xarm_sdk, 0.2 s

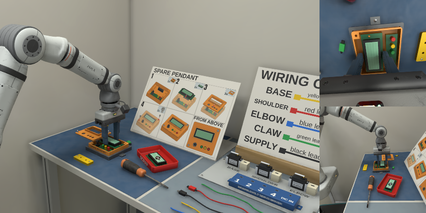R 598 -3 42, 0 0 -100, -100 9 0, 45. Camera -247 -787 566, 79 52 -32, 56 -83 2
arm.set_servo_cartesian([598.2, -3.4, 41.7, 180.0, 0.2, -95.1])
arm.set_gripper_position(345)

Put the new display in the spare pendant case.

arm.set_servo_cartesian([598.0, -3.4, 41.5, 180.0, 0.2, -95.1])
arm.set_gripper_position(364)
